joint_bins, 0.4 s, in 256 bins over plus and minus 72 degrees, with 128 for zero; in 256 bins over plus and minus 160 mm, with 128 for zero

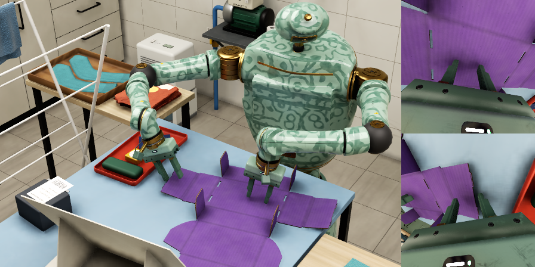R joints 98 58 -86 92 -99 94 1, 534 -268 27, -2 41 -91, 5 -91 -41, 45. L joints 103 19 -91 90 -115 95 44, 523 14 20, 1 -18 -98, 4 -98 18, 45. Torso joints 245. Base. Camera 1925 470 1186, -77 -35 -54, -40 92 -2

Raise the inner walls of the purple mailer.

125 128 131 127 133 125 128 104 128 128 128 128 128 128 128 104 128 128 128 128
